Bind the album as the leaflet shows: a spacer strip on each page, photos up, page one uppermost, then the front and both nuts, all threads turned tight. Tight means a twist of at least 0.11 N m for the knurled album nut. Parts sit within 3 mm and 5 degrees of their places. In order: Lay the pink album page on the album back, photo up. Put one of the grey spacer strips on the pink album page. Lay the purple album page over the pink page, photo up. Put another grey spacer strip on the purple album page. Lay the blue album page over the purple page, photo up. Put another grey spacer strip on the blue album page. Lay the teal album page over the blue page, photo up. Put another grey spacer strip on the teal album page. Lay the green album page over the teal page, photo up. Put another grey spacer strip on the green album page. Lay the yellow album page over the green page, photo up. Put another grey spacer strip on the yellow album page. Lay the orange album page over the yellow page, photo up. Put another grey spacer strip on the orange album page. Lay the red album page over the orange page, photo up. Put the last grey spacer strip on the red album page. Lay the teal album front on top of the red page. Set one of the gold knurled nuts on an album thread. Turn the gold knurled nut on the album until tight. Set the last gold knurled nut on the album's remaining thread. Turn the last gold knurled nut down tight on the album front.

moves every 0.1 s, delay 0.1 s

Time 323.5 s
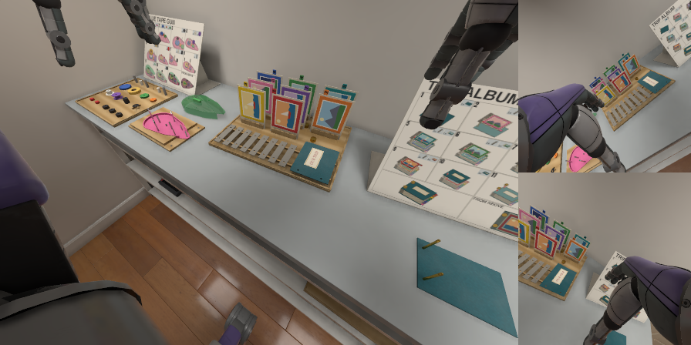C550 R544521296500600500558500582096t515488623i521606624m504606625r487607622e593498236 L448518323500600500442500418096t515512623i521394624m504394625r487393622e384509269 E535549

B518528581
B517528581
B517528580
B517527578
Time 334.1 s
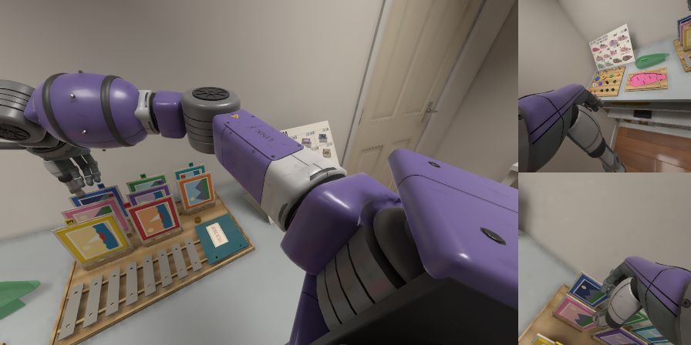C530 R390564341499600502447498585032t515522624i521569626m504569625r488570622e479520329 L417526161500600500591500458096t515512623i521394624m504394625r487393622e483516105 E435530

hold
Rt500504499i500496499m500497499
Rt500502500i500499500m500499500
Rt500504499i500498499
Rt500499500i500502500
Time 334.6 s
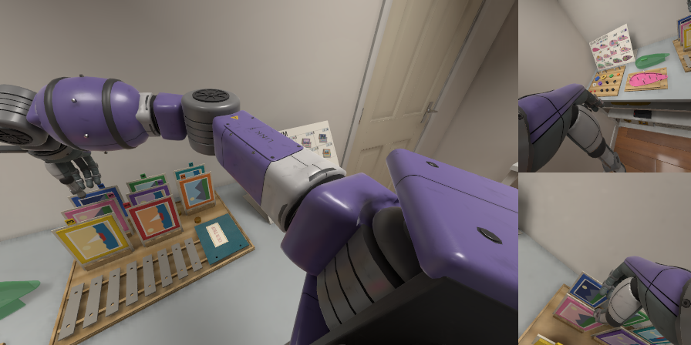C530 R389564341499600502447498585025t515527624i521566625m504567625r488568622e479521329 L417526161500600500591500458096t515512623i521394624m504394625r487393622e483516105 E435530

Rt500499500
hold
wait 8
R500511500
R500521499
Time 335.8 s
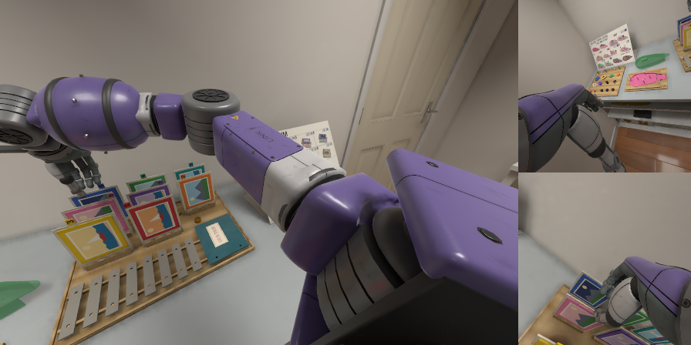C530 R389564341499600502447498585026t515526624i521568625m504567625r488568622e479521330 L417526161500600500591500458096t515512623i521394624m504394625r487393622e483516105 E435530

R500527500e500510502
R499528500e499509501
R500524500
R500519500t500502500i500498500m500497500r500497500
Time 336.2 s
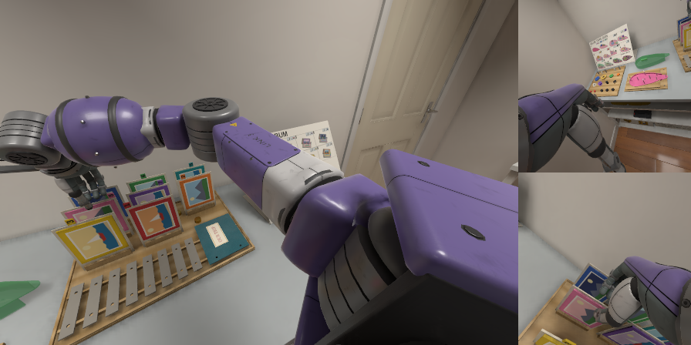C530 R389575341499600502447498585026t515526624i521568625m504567625r488568622e478525330 L417525161500600500591500458096t515512623i521394624m504394625r487393622e483516105 E435530

R500510500t500504500i500496500m500495500r500495500
R500503500m500495500r500495500
Rt500503500i500496500m500495500r500495500
Rt500503500i500496500m500495500r500495500
